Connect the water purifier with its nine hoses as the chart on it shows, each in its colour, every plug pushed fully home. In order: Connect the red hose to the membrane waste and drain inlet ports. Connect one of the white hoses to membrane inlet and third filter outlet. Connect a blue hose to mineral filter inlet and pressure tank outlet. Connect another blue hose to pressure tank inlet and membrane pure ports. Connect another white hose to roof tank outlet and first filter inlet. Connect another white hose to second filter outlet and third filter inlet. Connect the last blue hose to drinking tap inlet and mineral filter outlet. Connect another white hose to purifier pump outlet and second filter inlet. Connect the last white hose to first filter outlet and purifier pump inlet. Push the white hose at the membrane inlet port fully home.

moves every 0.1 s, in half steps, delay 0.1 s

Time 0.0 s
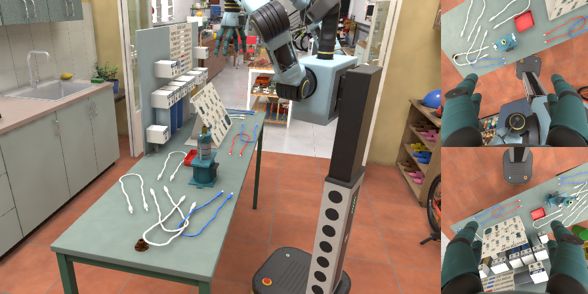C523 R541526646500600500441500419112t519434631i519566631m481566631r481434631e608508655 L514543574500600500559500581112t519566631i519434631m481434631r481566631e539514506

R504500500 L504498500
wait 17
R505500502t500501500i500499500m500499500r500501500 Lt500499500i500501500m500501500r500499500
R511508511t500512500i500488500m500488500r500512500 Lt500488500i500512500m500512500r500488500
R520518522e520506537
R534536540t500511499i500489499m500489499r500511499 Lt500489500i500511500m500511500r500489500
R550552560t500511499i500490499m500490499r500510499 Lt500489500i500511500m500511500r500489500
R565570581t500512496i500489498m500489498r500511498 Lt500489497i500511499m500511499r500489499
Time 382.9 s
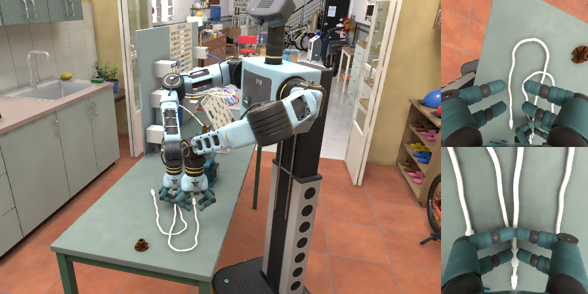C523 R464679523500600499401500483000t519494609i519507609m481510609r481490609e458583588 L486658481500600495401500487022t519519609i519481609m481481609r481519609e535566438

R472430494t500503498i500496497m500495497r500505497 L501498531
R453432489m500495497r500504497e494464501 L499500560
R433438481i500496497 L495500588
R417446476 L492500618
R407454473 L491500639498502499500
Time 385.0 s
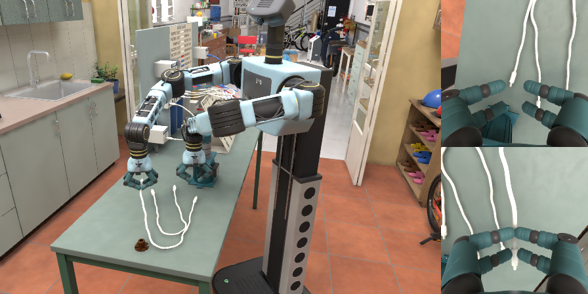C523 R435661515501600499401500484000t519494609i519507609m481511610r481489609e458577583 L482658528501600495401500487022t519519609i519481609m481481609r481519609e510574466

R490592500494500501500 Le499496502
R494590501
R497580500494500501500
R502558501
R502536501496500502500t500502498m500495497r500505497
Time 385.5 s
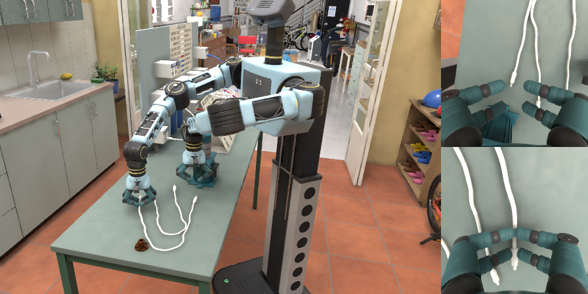C523 R433680514501600496401501484000t519494609i519507609m481511610r481489609e463588577 L482658528501600495401500487022t519519609i519481609m481481609r481519609e510573466

R502516501t500499499i500500498m500498498r500502498
Rt500492500i500507500m500504499r500496499
Rt500488501i500512501m500507500r500492500
R503500502t500489501i500511501m500507500r500492500
Rt500494500m500505500r500495500
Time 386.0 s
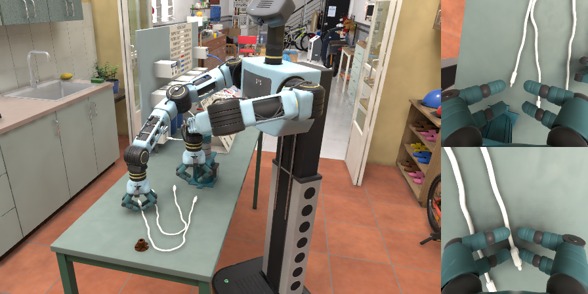C523 R432683514500600495401500484014t519485609i519514609m481515609r481484609e465591576 L482658528501600495401500487022t519519609i519481609m481481609r481519609e510573466

hold
hold
hold
hold
Rt500499500
hold
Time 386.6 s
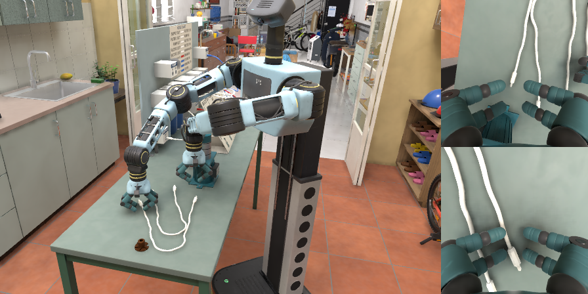C523 R432683514500600495401500484022t519481609i519519609m481519609r481481609e465591576 L482659528501600495401500487022t519519609i519481609m481481609r481519609e510573466

R502496501
R502490501
R502478504
R503458510t500501500
R501436516
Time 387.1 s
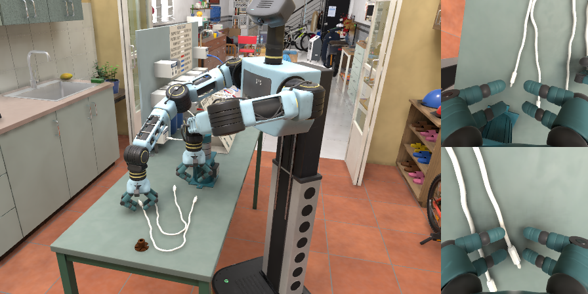C523 R432682514500600495401499484023t519480609i519519609m481519609r481481609e464591577 L482659528501600495401500487022t519519609i519481609m481481609r481519609e510573466

R499416524
R498404529e469436550
R500408530
R499420527
R500442520
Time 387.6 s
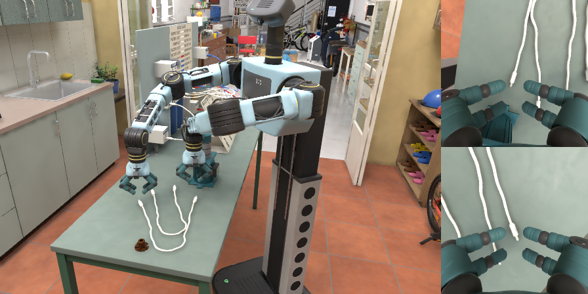C523 R432665519499600495401499484022t519481609i519519609m481519609r481481609e457579587 L482658528501600495401500487022t519519609i519481609m481481609r481519609e510573466

R500464513
R502482507
hold
hold
R503498500
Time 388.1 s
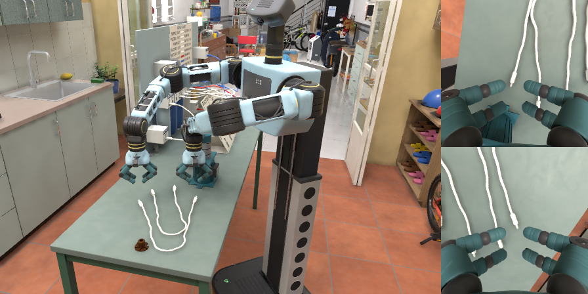C523 R431658522500600495401499484022t519481609i519519609m481519609r481481609e456574592 L482659528501600495401500487022t519519609i519481609m481481609r481519609e510573466

hold
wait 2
R505512494500492500500 L502512497502506501500
R509530489503484500500 L502530494503514500500
R514558478504470501500 L501558486504526501500
R519580469504460501500 L499580482507534501500
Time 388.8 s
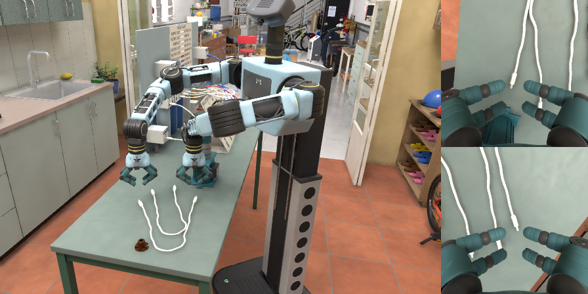C523 R432661521501600496402500478022t519481609i519519609m481519609r481481609e456576590 L482662527501600495400500492022t519519609i519481609m481481609r481519609e510574466

R520594468504456501500 L500592480507534501500
R518594471503462502500 L501594483506528502500
R513586483503474502500 L503584490503518502500
R509572492500486503500 L502570497502510501500e501538518
R506552499 L502548501
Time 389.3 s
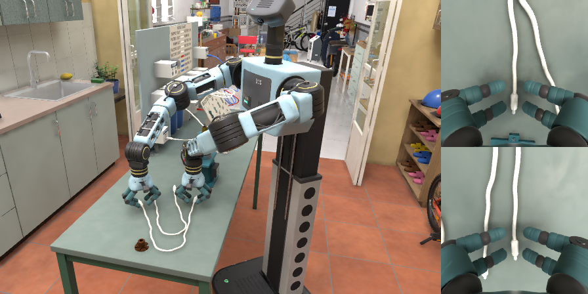C523 R435680515502600500411501454022t519481609i519519609m481519609r481481609e463589578 L482680524500600499401500512022t519519609i519481609m481481609r481519609e511584466

R502534501t500505500i500495500m500495500r500505500 L502532501t500495500i500505500m500505500r500495500
R502518501
Rt500505500i500495500 L503514500r500496501
Rt500504501i500496501m500496501r500504501 Lt500496501i500504501m500504501r500496501
Rt500504501i500496501m500496501r500504501 Lt500496501i500504501m500504501r500496501
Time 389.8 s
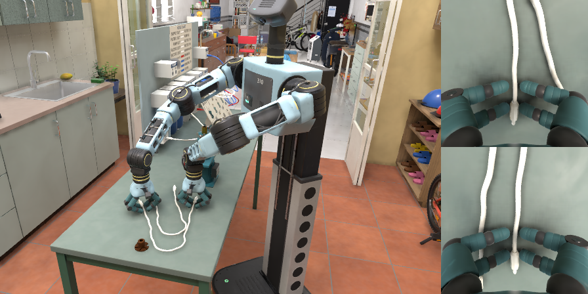C523 R435684515500600499412500452011t519487608i519514608m481514608r481486608e467593574 L482684524500600500401500514012t519514608i519486608m481486608r481514608e511587468

Rt500504501i500496501m500499501r500499501 L500512497t500496501i500504501m500499501r500501501
Rt500504501i500496501m500502501 Lt500496501i500504501
Rt500504501i500496501 Lt500496502i500504502
Rt500504501i500496501 Li500503502m500498502r500502502
Rt500502499i500496498m500496499r500503499 Lt500499500i500502499m500502500r500498500
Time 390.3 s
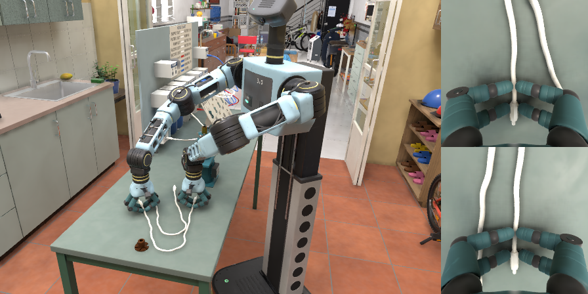C523 R435684514500600499412500452001t519493609i519510608m481513608r481486608e467593574 L482685524500600499401500514001t519508608i519491608m481486607r481513607e511587468

Rt500507494i500488491m500487492r500512492 L501512498500500500500t500494495i500511492m500511493r500489493
Rt500511489i500482483m500481485r500519485 Lt500489490i500517485m500518486r500482486
Rt500512489i500481482m500481484r500519484 Lt500488489i500519483m500519484r500481484
Lt500488490m500518485r500482485
Ri500482484 Lt500489491i500517485m500518486r500483486
R503510502 L502510497
R503508502 L502508497
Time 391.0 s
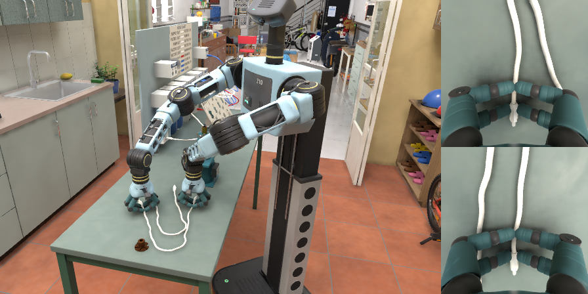C523 R435685514500600499412500452000t519494607i519508607m481510606r481489606e467594574 L482685524499600500401499514000t519507606i519493606m481489606r481510606e511587468

R503498502e496492499 L502498497
R502484504 L504484498
R500458503 L503460500
R502432501 L503432500i500517484m500518485r500483485
R504410501 L503412502t500488490
R505400504 L504404501r500482484
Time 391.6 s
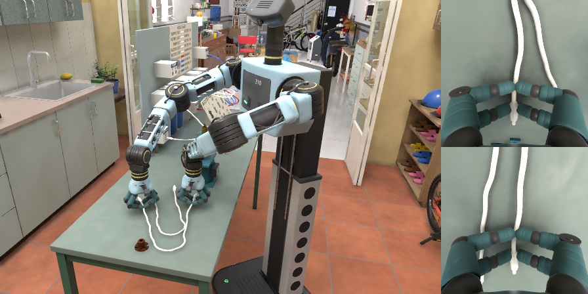C523 R435678514500600499412500452000t519494607i519508607m481510607r481489607e462586578 L482678524499600500401499514000t519507607i519493607m481489607r481510607e511582465

R503396502e477438523 L502398501e502440478
R501396498 L502398497e504436478
R501396493 L503398492m500518484
R503396487 L504398488
R505398481 L504398478
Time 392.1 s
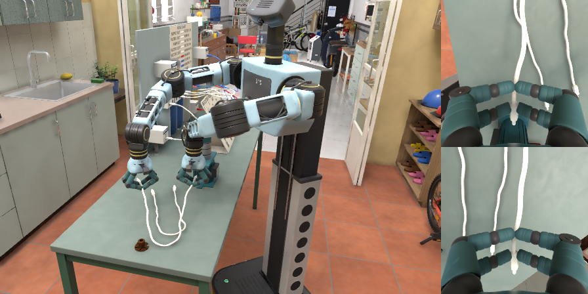C523 R435658514500600499412499452000t519494607i519508607m481510607r481489607e458576583 L482658523499600500401499514000t519507607i519493607m481489607r481510607e512571461

R505400474 L505400474
R506408472e507460478 L505408471e519470479
R506416472e508462473 L504416472e524456476
R504434478 L504434478
R504454485 L504452485
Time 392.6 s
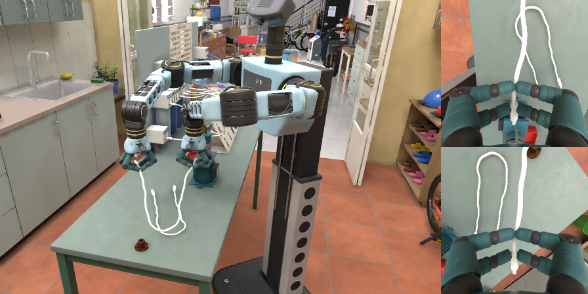C523 R436638509501600499412500452000t519494607i519508607m481510607r481489607e458566581 L483638518499600499401499514000t518507607i519493607m481489607r481510607e517561454

R503474492 L503474492
hold
R502496501
L502498501
hold
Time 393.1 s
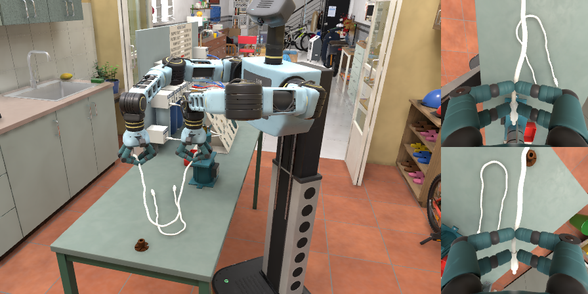C523 R436632507501600499412500453000t519494607i519508607m481510607r481489607e459564579 L483632516499600499401500514000t518507607i519493607m481489607r481510607e520558452

hold
hold
Re505484491
Re509464485
Re513454480
Re517452475
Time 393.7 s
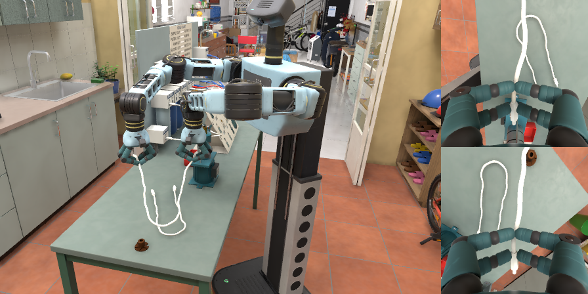C523 R436632507501600499412500452000t519494607i519508607m481510607r481489607e460559578 L483632516500600499401500514000t518507607i519493607m481489607r481510607e520558452

Re521452473
hold
hold
hold
L502500501
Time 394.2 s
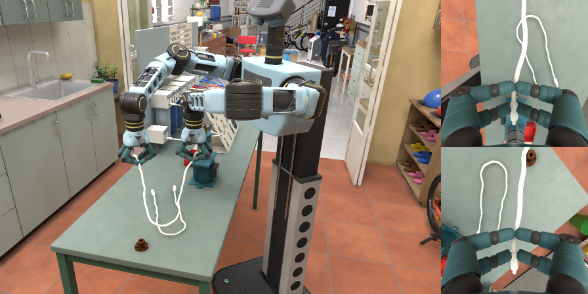C523 R436632507501600499412500452000t519494607i519508607m481510607r481489607e463552575 L483632516500600499401500514000t518507607i519493607m481489607r481510607e520557452

hold
hold
R500486503500496500500 L506486499500492500500
R498470503500490500500 L511468499500484500500
R492446504500482500500 L520438498500470500500
R488424509500472500500 L524414496500456500500
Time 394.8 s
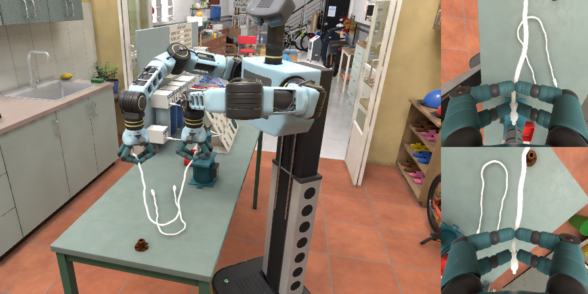C523 R435630507501600499413500451000t519494607i519508607m481510607r481489607e463552575 L483630515500600499400500510000t518507607i519493607m481489607r481510607e520557451

R488400519500462500500 L524392496500440500500e529446489
R490386533500452500500 L516380495501426498500e531440493
R496380550500444500500 L500378497503416500500
R503382568500438500500 L483384499503412500500
R513390588501436498500 L469394501503408500500
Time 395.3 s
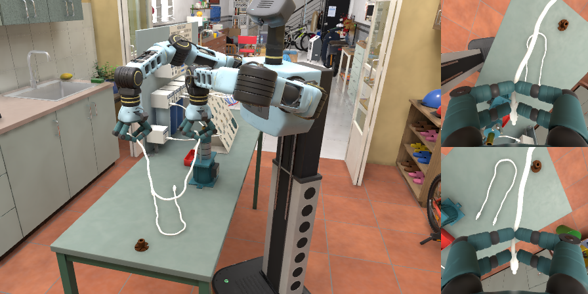C523 R433610511501600499431500428000t519494607i519508607m481510607r481489607e463544582 L487608514499600500406499466000t518507607i519494607m481489607r481510607e526546449

R520396604503432500500 L458402503504406501500e503452525
R527400615503430500500 L452406503503406502500e501450531
R531402620503430500500 L450408502502406504500e499450537
R532402621503430500500e522470608 L450408502502406504500e497454540
R534404620503430500500e529476603 L450408502501406506500e496456545
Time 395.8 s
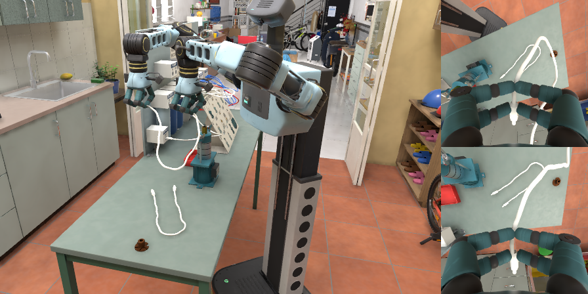C523 R436587532500600499474499404000t519494607i519507607m481510607r481489607e463534605 L478587514498600502449500414000t518507606i519494607m481489607r481510607e528535454

R532406616503430500500e530484594 L450408499501408506500e495456549
R530410612503432500500e529494586 L452412500501410506500e496458555
R527418599504440498500e526500571 L456420498501418506500
R525432585504450498500e521504554 L463432499498428506500
R519448563504462498500e515504537 L473448499499446504500
